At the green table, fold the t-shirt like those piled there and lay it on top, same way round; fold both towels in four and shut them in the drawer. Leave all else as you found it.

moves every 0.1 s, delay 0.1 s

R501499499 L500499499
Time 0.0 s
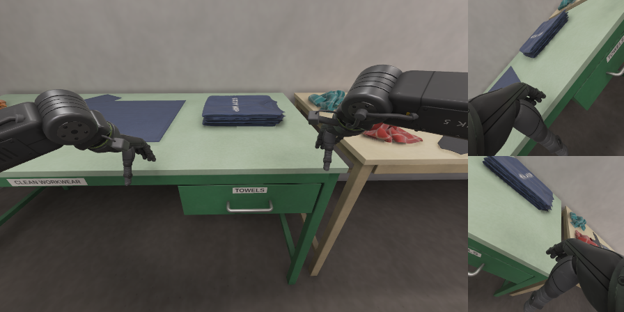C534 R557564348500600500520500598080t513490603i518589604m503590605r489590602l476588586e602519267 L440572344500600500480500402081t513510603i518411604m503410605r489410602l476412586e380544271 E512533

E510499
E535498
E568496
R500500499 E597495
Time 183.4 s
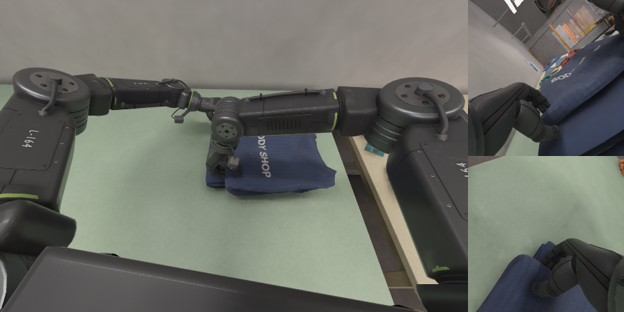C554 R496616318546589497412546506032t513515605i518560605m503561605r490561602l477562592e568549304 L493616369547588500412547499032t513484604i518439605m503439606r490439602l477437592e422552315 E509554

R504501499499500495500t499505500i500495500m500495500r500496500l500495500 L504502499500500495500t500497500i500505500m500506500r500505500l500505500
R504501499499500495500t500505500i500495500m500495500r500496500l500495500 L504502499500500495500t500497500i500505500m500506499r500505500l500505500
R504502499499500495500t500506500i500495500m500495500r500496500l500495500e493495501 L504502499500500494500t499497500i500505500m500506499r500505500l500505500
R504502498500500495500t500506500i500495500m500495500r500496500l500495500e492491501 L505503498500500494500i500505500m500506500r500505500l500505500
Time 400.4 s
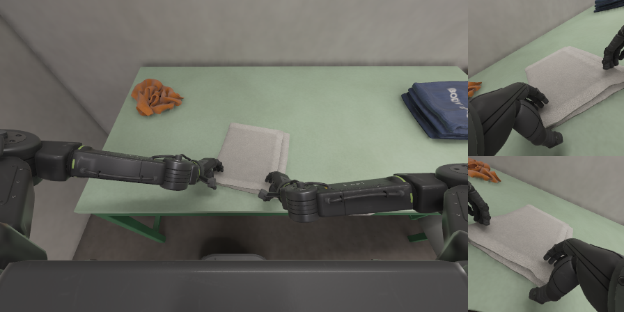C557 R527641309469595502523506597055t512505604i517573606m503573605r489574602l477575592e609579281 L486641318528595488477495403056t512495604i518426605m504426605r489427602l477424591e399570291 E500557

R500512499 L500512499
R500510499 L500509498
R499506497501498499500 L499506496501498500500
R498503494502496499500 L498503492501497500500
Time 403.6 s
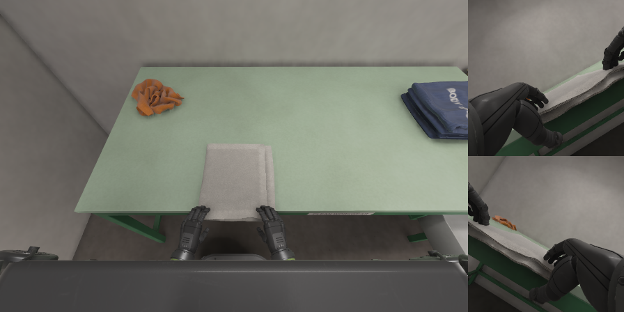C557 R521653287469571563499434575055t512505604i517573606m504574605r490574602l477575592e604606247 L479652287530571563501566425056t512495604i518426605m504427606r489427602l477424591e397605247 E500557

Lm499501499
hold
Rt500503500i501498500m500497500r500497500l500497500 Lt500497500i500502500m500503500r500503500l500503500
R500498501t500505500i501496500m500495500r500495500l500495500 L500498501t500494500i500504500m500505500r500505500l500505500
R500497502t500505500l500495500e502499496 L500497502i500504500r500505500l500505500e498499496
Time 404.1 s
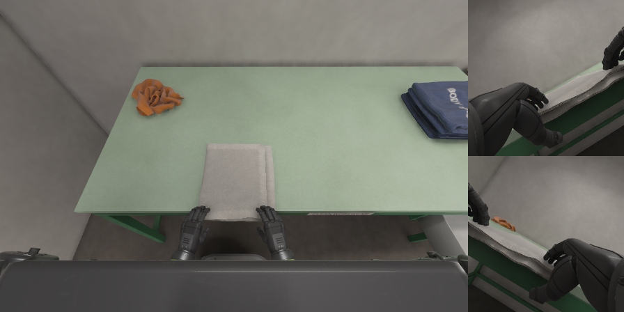C557 R521653287469570564499433574053t513506604i518572606m504572605r490573602l477573592e603606247 L479653287530570564501567426054t512494604i518427605m503428605r489428602l477426592e397605247 E500557

R500496503t500505500i500496500m500495500r500495500l500495500e502499493 L500496503t500495500i500505500m500505500r500505500l500505500e498499493
R500495503t500504500i500495500m500495500r500495500l500495500e502499492 L500495503t500496500i500505500m500505500r500505500l500505500e497499492
R500495504t500504500i500495500m500495500r500495500l500495500e502499492 L500495503t500496500i500505500m500505500r500505500l500505500e498499492
R500495504t500504500i500495500m500495500r500495500l500495500e502499492 L500495503t500496500i500505500m500505500r500505500l500505500e498499493
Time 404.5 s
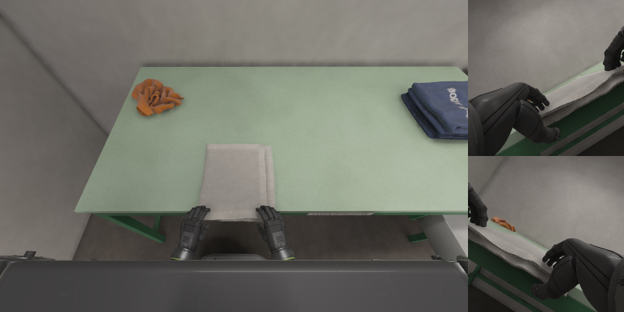C557 R521651288469571564499433574042t513512604i518566606m504567605r490567602l477566592e604606245 L479651288530571564501567426042t513487604i518433605m503433605r489433602l477433592e397605246 E500557

R500495503t500504500i500494500m500495500r500495500l500495500e502499492 L500495503t500496500i500505500m500505500r500505500l500505500e498499492
R500495503t500504500i500494500m499495500r500495500l500495500e502500493 L500495503t500496500i500505500m500505500r500505500l500505500e498500493
R500496502t500504500i500494500m499495500r500495500l500495500e501500493 L500496503t500496500i500506500m500505500r500505500l500505500e498500492
R500496503t500504500i500494500m500495500r500495500l500495500e501500492 L500496502t500496500i500506500m500505500r500505500l500505500e499500492
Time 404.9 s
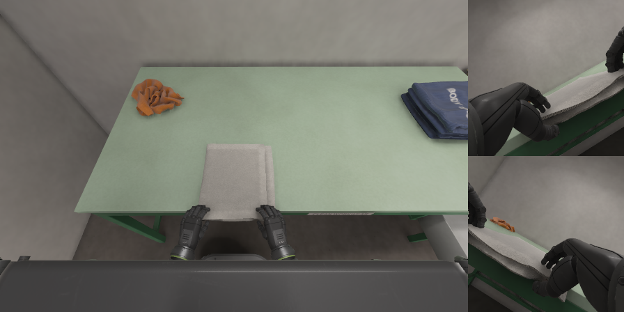C557 R521650290469571564499433574031t513516605i518560606m503560605r490561602l476560592e605606243 L479650289530571564501567426031t513483604i518440605m503439605r489439602l477439592e396605243 E500557

Rt500504500i500494500m500495500r500495500l500495500e501500492 L500496502t500496500i500506500m500505500r500505500l500505500e499500492
R500497502t500505500i500494500m500494500r500494500l500495500 L500496502t500496500i500506500m500505500r500505500l500505500e499500492
R500497502t500505500i500493500m500494500r500494500l501495500 Lt500496500i500506500m500505500r500505500l500505500e499500492
R500497501t500505500i500493500m500494500r500494500l501494500 L500497502t500495500i500506500m500505500r500506500l500505500
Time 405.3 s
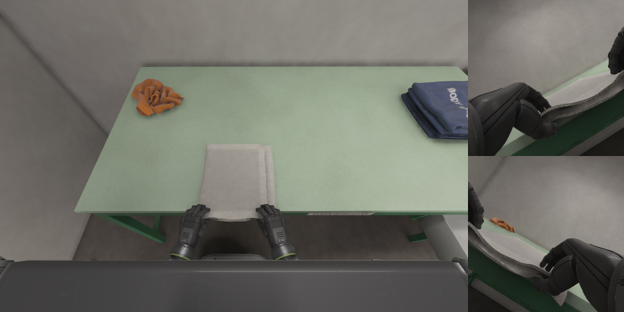C557 R521649291469571564499433574020t513521605i518553606m503554606r490554602l476554592e605606241 L479649290530571564501567426022t513480605i518446606m503445605r489445602l477445592e396605241 E500557

R500497501t500505500i500493500m500494500r500494500l500495500 Lt500494500i500507500m500505500r500506500l500505500e500500492
R500497501t500506500i500493500m500494500r500494500l500495500 L500498501t500494500i500508500m500506500r500506500l500505500
Rt499506500i500492499m500494500r500494499l500495500 L500498500t500493500i500508499m500506500r500506499l500505500
R500498501t499507499i500491497m500494499r500493499l500495500 Lt500493500i500509498m500506500r500506499l500505500
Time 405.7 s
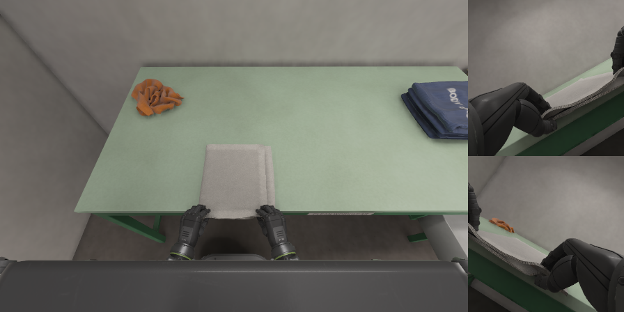C557 R521648291469571564499433574009t513525605i518547607m503548606r490548603l477548592e605606241 L479648291530571564501567426012t512476605i518452607m503450606r489451603l477452592e396605239 E500557

Rt499509499m500493499r500494499l500494500 L500498501t500492499i500509497m500507499r500506499l500505500
Rt500505499i499496499m500493499r500494500l500495500 Lt500495499m500507499r500505500l500505500
R500499500t500507499i499496499m500495499r500494500 L500498501i499504499m500508499r500506500l500505500
R500499500t502523493i498489496m501494497 Li499502499m501508498r501506500
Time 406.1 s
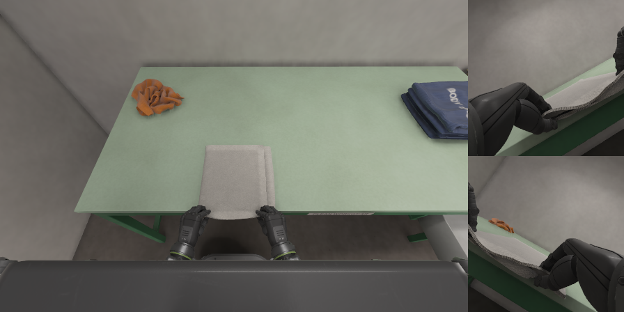C557 R521648291469571564499433574007t513523606i518542605m503543607r489543603l476541592e605606241 L479648291530571564501567426008t513476606i519456606m503455607r489457603l477458592e396605238 E500557

R500499500t504537484i497481491m501491494 Lt501478493i498509496m501506496
Rt506545474i495476486m502488492 Lt504463484i498517492m501510493
Rr502492496 Lt506454474i497522488m501513491
Rt506543475 Lm502513493r501507496
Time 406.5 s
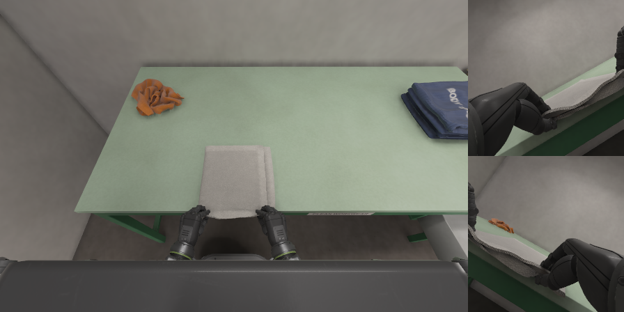C557 R521647291469570564499433574003t513527606i519543606m501542606r489541604l477540592e605606241 L479647291530570564501567426005t512474606i517457606m501456606r489460603l477460592e396605238 E500557

Lt506457475
hold
hold
R501493501498500500500 L500493501498500500500m501514492
R501485503496500500500 L501485503496500500500
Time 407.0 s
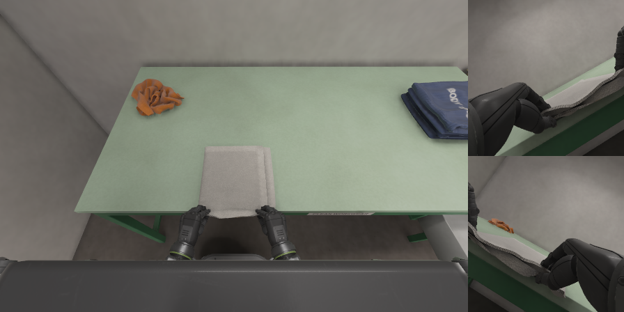C557 R521647291469570564499433574002t513527605i519544606m502542606r489539603l477540592e605605241 L479647291530570564501567426004t513472605i519456606m504456606r488462602l477460592e396605238 E500557

R501478506494500500500 L501478505494500500500
R500475508494500500500 L501475507494500500500
R500475509494500500500 L500475509494500500500t506457475i496525487m503514493
R500476510493500500500 L500476511493500500500
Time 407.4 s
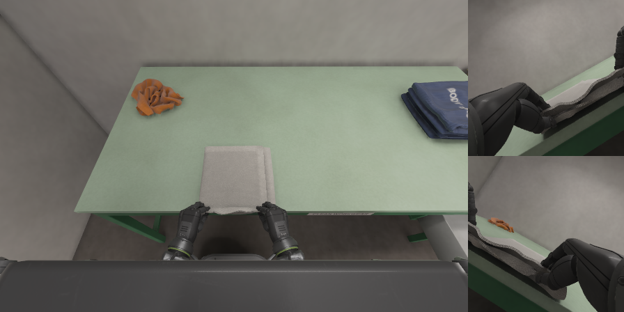C557 R521642293469574560499437577002t513528605i519544606m502542606r489537602l477540592e607603241 L479642292530574561501563423004t513472605i518456606m501456606r490465601l477460592e394603239 E500557

R500477513492500500500 L500477513492500500500
R501478516490500500500 L500478516490500500500m501514492
R501478519489500500500 L501478519488500499500
R501479521488500500500 L501479522488500499500
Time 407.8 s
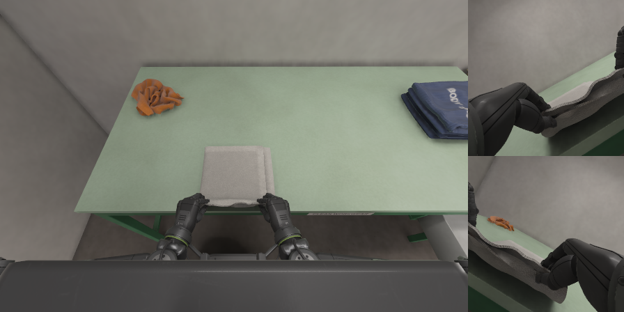C557 R521635297469579554499444583002t513528605i519544606m502542605r489537602l477540592e609601244 L479635296530579554501556417004t513472606i519456606m504456607r490465600l477460592e392601242 E500557

R500481523487500500500 L501481523487500500500
R500483523487500500500 L501483523487500500500
R500486522486499500500 L501486522487500500500
R500489521486499500500 L501489521486501500500
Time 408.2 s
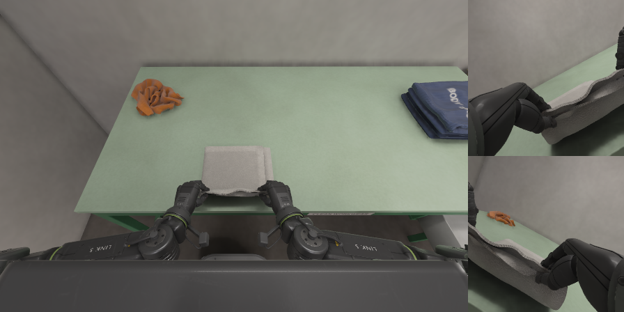C557 R521629303469585542500455589002t513528605i519544606m502541605r489537602l477540592e610599250 L479629303530585543501544410004t513473606i519457606m504457606r490465600l477460592e391599248 E500557

R500491520485500500500 L501491520485501500500
R501492520485500500500 L501492520485500500500
R501493519485500500500 L500493520485500500500r501501500
R501494519485500500500 L500494519485500500500
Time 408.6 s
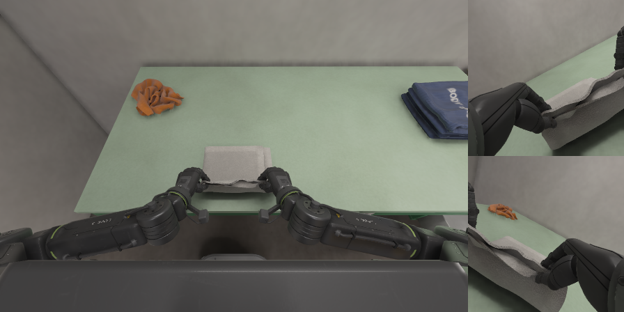C557 R521626310469591528499470595002t513528605i519543606m502541605r489537602l477540592e609597258 L479626309531591529501530405004t513473606i519457606m504457606r490466600l477460592e392598256 E500557

R500494519485500500500e497489527 L500494519484500500500e504490528
R501495519485500500500 L501495519484500500500e505490528
R501496519484500500500 L501496519484500500500r500501499
R501497519484500500500 L501497519485500500500
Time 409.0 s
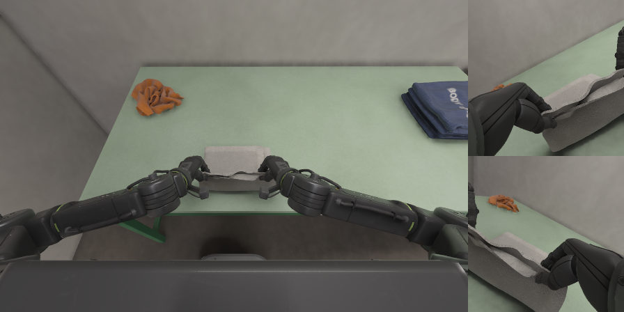C557 R521625316469594513499486599002t513527605i519543606m502541605r489537602l477540592e608594266 L479625315531594514501514401004t513473606i518457606m504457606r491466601l477460592e393595264 E500557

R500498519485500500500m502490494 L500498519485500501500
R500499519486500499500e493488525 L501499519485501501500e507488526
R500500519486500498500e494483528 L501500519486501502500e507483529
R500501520486499498500e494480529 L501501519486501502500e506480530
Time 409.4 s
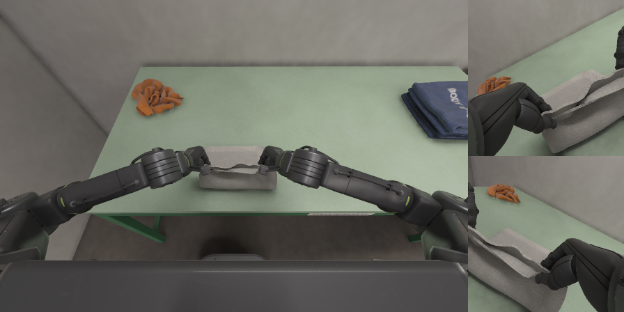C557 R522625321470595497499503600002t513527605i519543606m503541605r489537602l477540592e606592273 L479625321530595498501497400003t512474606i518458606m504458606r490466600l477460592e396593271 E500557

R501502520486499498500i495475486e494479529 L500502519486500502500e507479529
R501503520486499498500e493478528 L500503519486500502500e508479528
R501503519486500498500e492478527 L500503519486500502500e509478527
R501504518486500497500e490479526 L501504519486500502500e510478526
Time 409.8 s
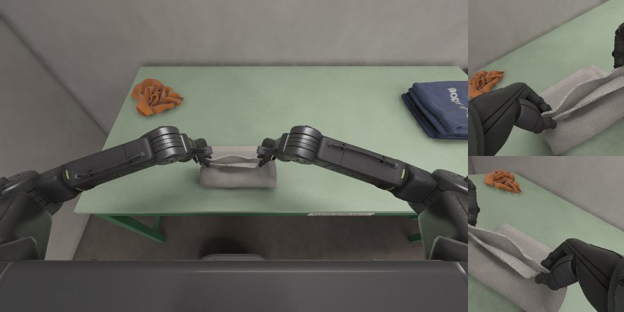C557 R522626327472594482499518598002t513528605i519543606m504541605r490537602l477540592e605585281 L480626326528594483501482402003t512474606i518458606m504458606r490466600l477460592e398586280 E500557

R501504518486500498500e489479525 L501504518486500502500e512479525
R500505518486499498500e488480523 L501505518486501502500e513480524
R500505517487499498500e486483522 L500506517487501503500e514483522
R501506517488499497500e485487520 L501507517488501503500e516486520
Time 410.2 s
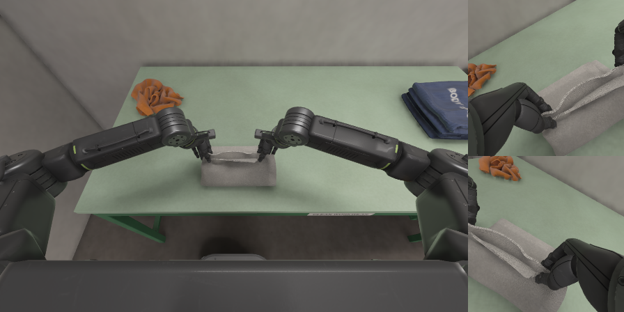C557 R522627332474591468499533594002t513528605i519543606m504541605r490537602l477540592e601579289 L480627332526591468501467406003t512474606i518458605m504458606r490466600l477460592e401580288 E500557

R501508516489499497500e484490518 L501508516489501503500e517490519
R501510515489499497500e483492517 L501509515489501502500e518491518
R500511514489499497500e482493517 L501511515489501502500e519493517
R501512514489499497500e480494516 L500512514489501503500e520494516
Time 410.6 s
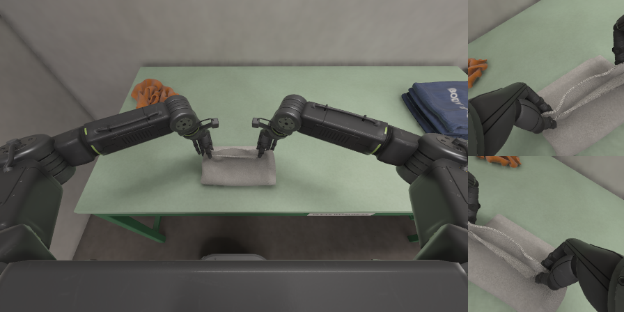C557 R522630337478587456499545589002t513528605i519543606m504541605r490537602l477540592e597575295 L480630337523587456501455411003t512474606i518458605m504458605r490466600l477460592e406576294 E500557

R501513514489499497500e479495516 L501513514489502503500e522495516
R501513513490498498500e479496514 L501513512490502503500e522496515
R501510509493499498500 L501509509493501502500
L500505505
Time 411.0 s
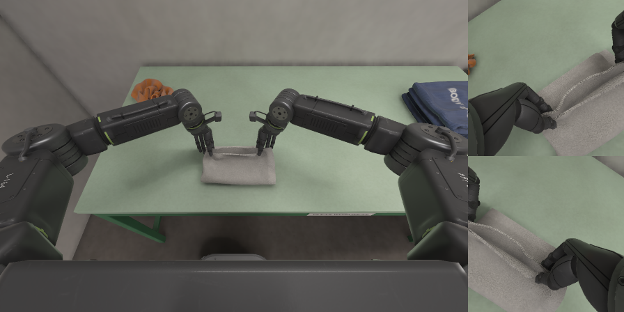C557 R522634341481581445499556583002t513528605i519543606m504541605r490537602l477540592e591573299 L480634341520581446501444417003t512474606i518458605m504458605r490466600l477460592e412574299 E500557

R500501501 L500502501498500500500t507455474
R500499499500500500500 L499500499
hold
hold
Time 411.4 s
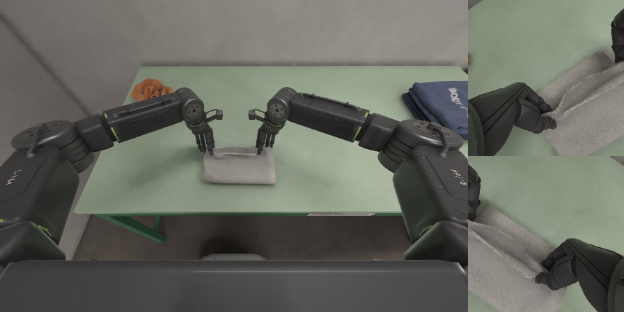C557 R522635343482580442499559581002t513527605i519543606m504541605r490537602l477540592e589573301 L480635342519579442501441419003t512474606i518458605m504458605r490466600l477460592e414574300 E500557

hold
hold
R499503504498500499500 L499502504499500501500
R499505509497499499500e485498508 L499505509497501501500e513496509
R498508512495499499500e480496511 L498508513495501502500e517495510
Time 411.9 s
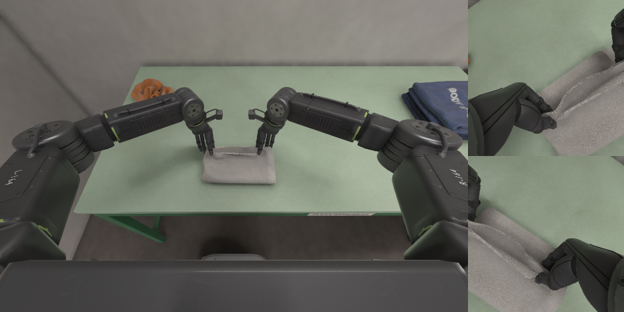C557 R522636343482579442499559580002t513527605i519543606m504541605r490537602l477540592e588573301 L480635343519579442501441419003t512474606i518459605m504458605r490466600l477460592e414574300 E500557

R498508513495499499500e478495512 L499508514495501501500e519494512
R498509513495499498500e477496511 L498509512495501502500e520496510
R499508511495499498500e477497510 L499508511495501501500e520497509
R499508510496499498500e478498509 L499508509496501501500e519499508
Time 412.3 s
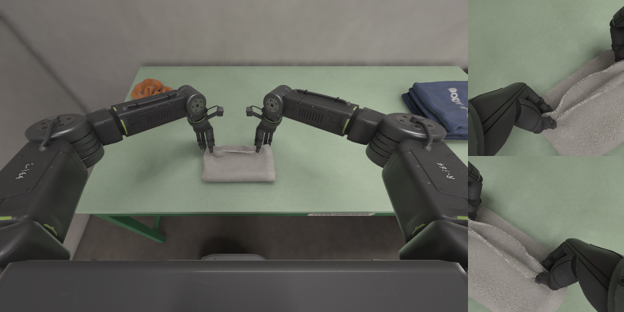C557 R521639347484576437499564577002t513527605i519543606m504541605r490537602l477540592e582572304 L480638347517576437501436423003t512474606i518459605m504458605r490466600l477460592e419573303 E500557

R499508508497499499500e480498508 L499508508496501501500e518499507
R499508508497499499500e481499507 L499508507497501501500e518498507
R499508507497499499500e481499506 L499508506497501501500e518498507
R499508506497499499500e480500506 L499508505497501501500e518499506
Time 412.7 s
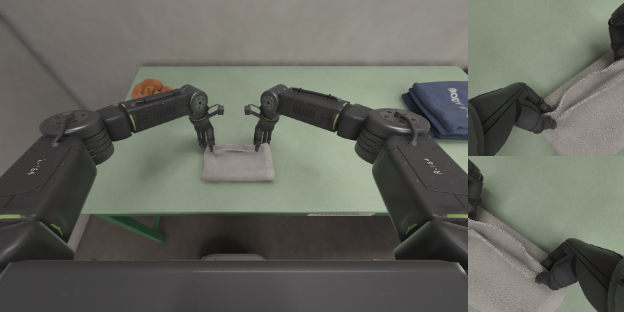C557 R521641350485573433499567574002t513527605i519543606m504541605r490537602l477540592e576571306 L479641350516573434501433426003t512474606i518459605m504458605r490466600l477460592e424572305 E500557

R500508505497499499500e482500505 L499508504497501501500e518500505
R500506503 L500506503
R500503501 L500503501
hold
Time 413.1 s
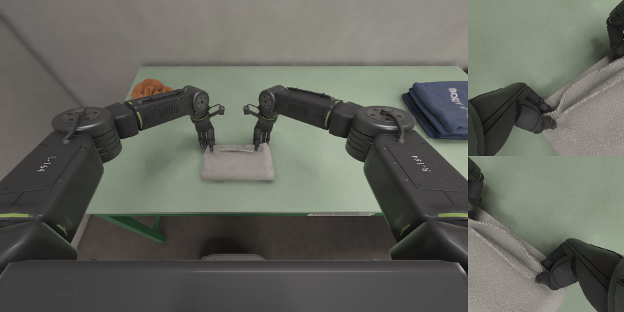C557 R521644352487571431499570572002t513527605i519543606m504541605r490537602l477540592e571571308 L479644351515571431500430428003t512474606i518459605m504458605r490466600l477460592e429571307 E500557

hold
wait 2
R500498498t505540478i496476487r501498498 L499498498t506456476i497521488r500499500l500499500
R501497497t503529487i498487493m500498497r500504500l499504500 L499497497t504468486i498510495m500504497r499493502l499495500
R501496497t500507497i499504499m500509500r499512501l499513501 L499496497t502491496i499494499m499492499r498483503l499487501
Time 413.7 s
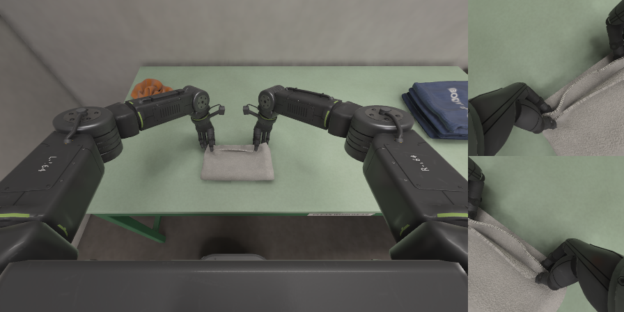C557 R521644352487571431499570572002t513527605i518543606m504541605r490537602l477540592e571571308 L479644351515571431500430428003t512474606i518459605m504458606r490465600l477460592e429571307 E500557

R501496497t500495499i501512500m500511500r499517501l500517500 L500496497t501504499i500487501m499486500r498482502l500483500e501495502
R500496498t501493499i503515500m500514500r500513500 L500496498t502506499i501484500m499487499r500486500e502493503
R500496498t500491500i502511499m500511500r501509499l501506499 L500496498t501508499i501488499m500490499r501491500e502492503
Rt500496500i500504499m500505500r501505500l501503499 Lt500504500i500495499m500497500l500497500
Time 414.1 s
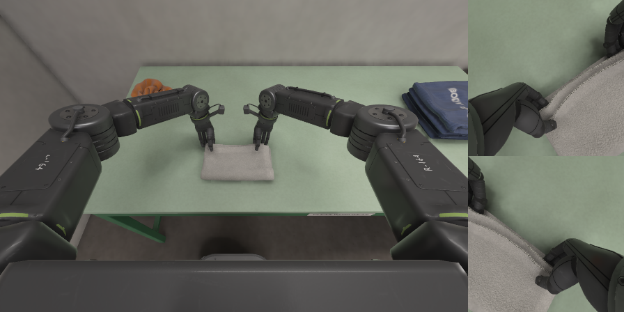C557 R521643352487571431499570572019t513524604i518556606m504554605r489554602l476557592e572570308 L479642351515571431500431428020t513476604i517444606m503444605r489447602l477443592e429570307 E500557

R500497498501500500500i500499500 Lt500501500i500501500
R500498500503500500500 L500498501503500500500t500496500i500499500m500499500r500501500l500501500
R500498503506500500500 L500498503506500500500t501487497i500504499m500501499l500502500
R500499507509500500500 L500498507509500500500t502480494i500508498m500504499r500502500
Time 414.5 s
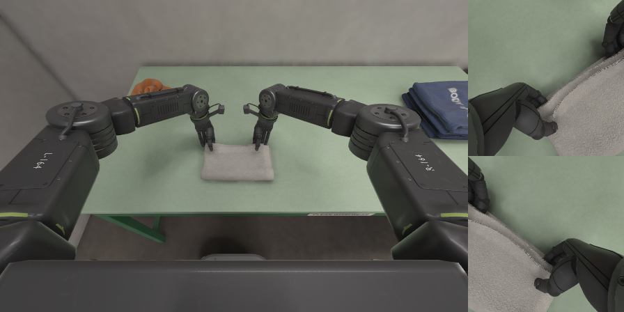C557 R521642352487572432499568573023t513521604i518557605m504557605r490557602l477558591e573570308 L479642351515572432500431427023t513477604i518441605m503442605r490444602l477442592e428568307 E500557

R500499510510500500500 L500498510510500500500t502480493i500510498m500505499
R500499514510500500500 L500499514511500500500t501488496i500506499l500501500
R500499516510500500500 L500499516510500500500t500496499i500504499r500502500l500502500
R500499518510500500500 L500500518510500500500t500501501i500502500m500501500
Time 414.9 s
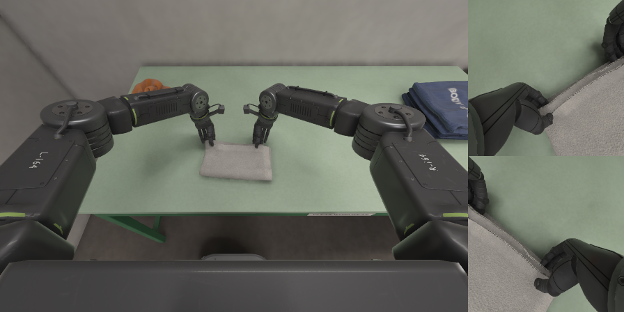C557 R521642356487579440499561579023t513521604i518557605m504557605r490557602l477558591e574569308 L479642355515579440500439420005t514463601i518446604m503445604r490446602l477444592e427567307 E500557

R500499517511500500500 L500499517511500500500t499503502i500501500r500503500l500502500
R500499515511500500500 L500499515511500500500t499504502l500502500
R500499512511500500500 L500498512511500500500t499504501
R500495508512500500500 L500495508512500500500t500503501i500499500m500500501r500501500l500502500
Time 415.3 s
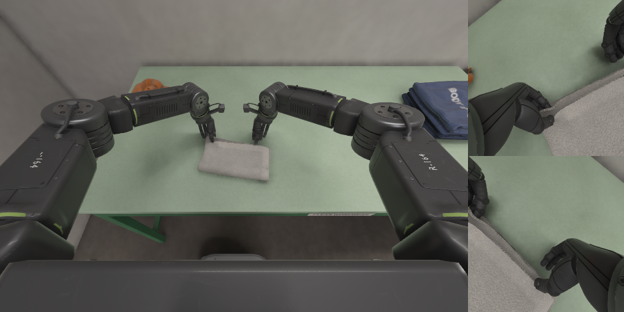C557 R521642361487585449499551586023t513521604i518557605m504557605r490557602l477558591e573569308 L479642361514585449501449414008t513467603i518446605m503445604r490448602l477446592e427567307 E500557

R500491505513500500500 L500491505513500500500t500503501
R500483503514500501500e515488499 L500484503514500500500
R500477502514500501500 L500477502514500500500t500502501
R500471500514500500500 L500471500514500500500
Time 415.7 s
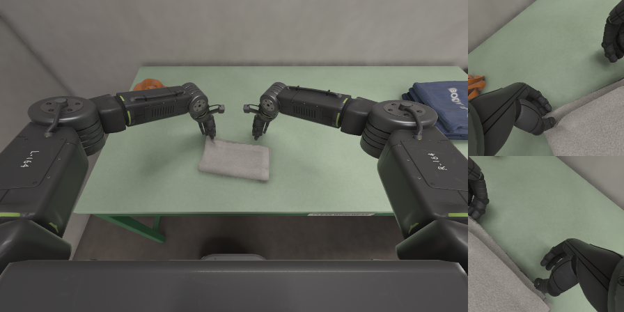C557 R521640364487591461499539592023t513521604i518557605m504557605r490557602l477558591e577567307 L479640363514591462501461408012t513470604i518445605m503445605r490449602l477448592e424565307 E500557

R500469500513500500500 L500469499513500500500
R500476499509500500500 L500476499t500507500i500498501m500498500r500494500l500493500
L500485499505500499500
R500494499
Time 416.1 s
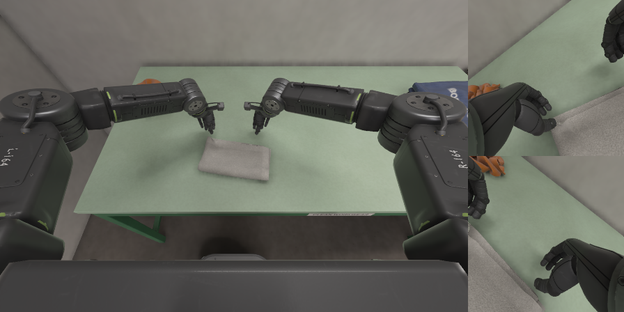C557 R521632365487595473499527596023t513521604i518557605m504557605r490557602l477558591e583562307 L479631364514595473501473404017t513474604i518444605m503444605r490446602l477445592e418560306 E500557

hold
hold
hold
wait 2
R499499480502502501500t500494501i500506500m500506501r500506500l500507500 L500500483502501499500t500506500i500495500m500495500r500494500l500495500
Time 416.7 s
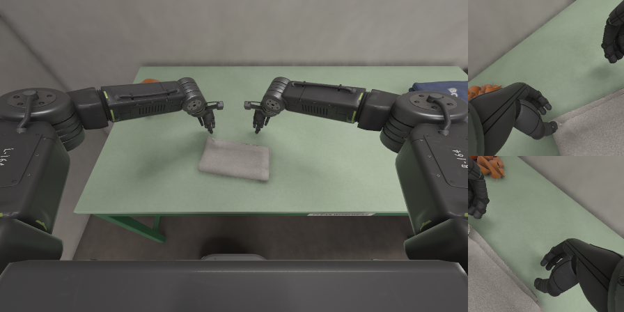C557 R521631365487596474499526597023t513521604i518557605m504557605r490557602l477558591e584561306 L479631364515596474501474403022t513477604i518443606m503443605r490443602l477441592e417560305 E500557

R499500461504503503500t500488501i500512500m500512501r500511500l500511500 L499500468503502498500t500511500i500489500m500489500r500490500l500489500
R498501446506505504500t500484500i500517500m500516500r500515500l500516500e530502484 L498501455504503496500t500516500i500485500m500485500r500488500l500485500
R498501441506505504500r500512500e529503483 L498501451505503495500t500514501i500487500m500487500r500487500
R498502443506505504500e525505484 L498503452505504495500t500509500l501495499
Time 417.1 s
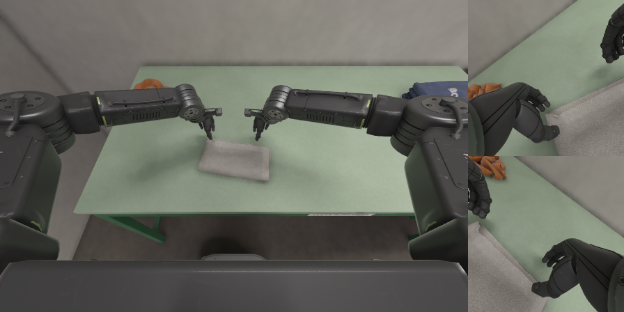C557 R521631356484596478501523597044t513511605i518568606m504568606r490567603l477570592e589562303 L479631357516596477499477403041t513487604i518433606m503433605r490434602l477430592e412560302 E500557

R498504446505505504500t500497500l500502500 L499504455505504495500l500498499
R498506451505505504500 L499505459504504495500
R498506454505505505500 L499506462504504495500
R498506459505505505500 L499506466504504495500
